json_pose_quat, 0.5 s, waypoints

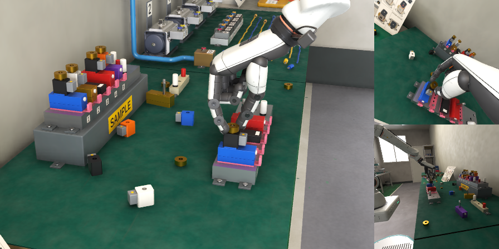R 498 274 118, 2 1 -100, 100 2 2, 0, tips 6 54 176, 37 82 178, 10 63 100, -14 59 88, -31 58 79. Base. Camera 350 1157 517, 24 -88 -41, -96 -27 2
{"arm": {"position": [0.498, 0.274, 0.118], "rotation": [0.004, 0.699, 0.715, 0.011], "gripper": 0.000, "thumb": [0.006, 0.054, 0.176], "index": [0.037, 0.082, 0.178], "middle": [0.010, 0.063, 0.100], "ring": [-0.014, 0.059, 0.088], "little": [-0.031, 0.058, 0.079]}, "base": [0.000, 0.000, 0.000]}

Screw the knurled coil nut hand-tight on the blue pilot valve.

{"arm": {"position": [0.498, 0.274, 0.117], "thumb": [0.022, 0.061, 0.172], "index": [0.028, 0.074, 0.174], "middle": [0.010, 0.063, 0.099], "little": [-0.031, 0.058, 0.078]}}
